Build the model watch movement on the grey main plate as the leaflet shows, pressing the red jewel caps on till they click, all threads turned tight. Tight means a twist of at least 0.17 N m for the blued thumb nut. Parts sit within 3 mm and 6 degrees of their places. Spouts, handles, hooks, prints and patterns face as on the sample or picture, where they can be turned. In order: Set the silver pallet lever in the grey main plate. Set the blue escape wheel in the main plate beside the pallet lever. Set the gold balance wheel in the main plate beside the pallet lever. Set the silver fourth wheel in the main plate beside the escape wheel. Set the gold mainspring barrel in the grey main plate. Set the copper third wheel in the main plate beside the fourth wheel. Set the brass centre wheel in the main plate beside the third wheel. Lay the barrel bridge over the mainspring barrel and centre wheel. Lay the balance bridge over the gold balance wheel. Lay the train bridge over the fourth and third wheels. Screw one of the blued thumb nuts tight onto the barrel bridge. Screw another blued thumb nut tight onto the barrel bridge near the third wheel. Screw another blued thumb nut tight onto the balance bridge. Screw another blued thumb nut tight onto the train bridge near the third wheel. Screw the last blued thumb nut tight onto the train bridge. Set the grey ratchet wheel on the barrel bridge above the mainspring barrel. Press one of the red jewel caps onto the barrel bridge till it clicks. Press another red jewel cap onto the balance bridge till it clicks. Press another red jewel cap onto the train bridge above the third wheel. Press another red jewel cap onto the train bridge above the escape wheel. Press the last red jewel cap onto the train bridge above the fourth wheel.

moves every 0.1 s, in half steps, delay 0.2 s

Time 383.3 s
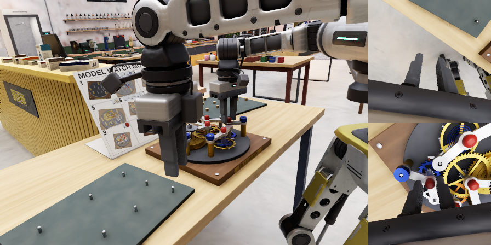C521 R530572430500600500415500447025e549523499 L493555334500600500538500592024e556494301

R507468576
R509484597500502500500
R509496603501504499500
R511500604
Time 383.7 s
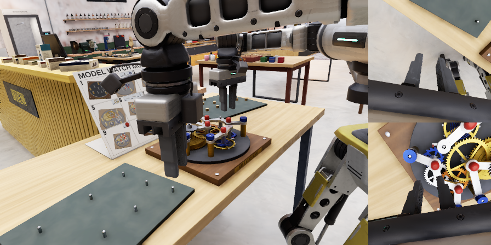C521 R531563441499600499415499448025e558518511 L493555334500600500538500592024e556495301

R511500604500502500500
R511500604500502500500
R510500606501504499500
R508502604
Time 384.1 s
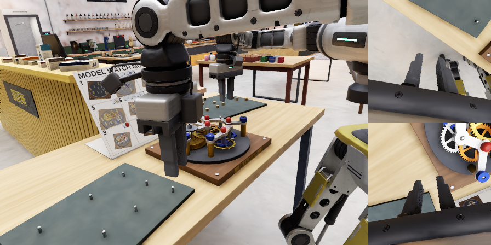C521 R533563464500600499414499450025e577517524 L493555334500600500538500592024e556495301

R508502604500504500500
R510500606
R510500606501504501500
R509500603
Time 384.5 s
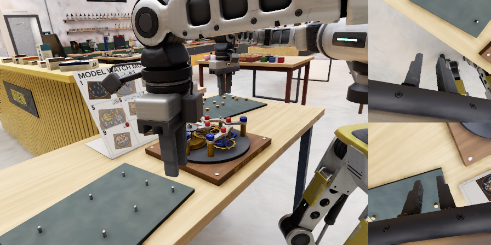C521 R535563487500600499412500452025e595515530 L493555334500600500538500592024e556495301

R509500603501502499500
R510500606501504499500
R510500606
R509500603501502501500
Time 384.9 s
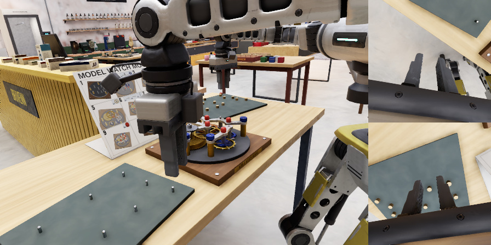C521 R537563510500600500411500454025e607513532 L493555334500600500538500592024e557495300

R509500603500504500500
R510500606500504500500
R510500606
R511500604501502501500
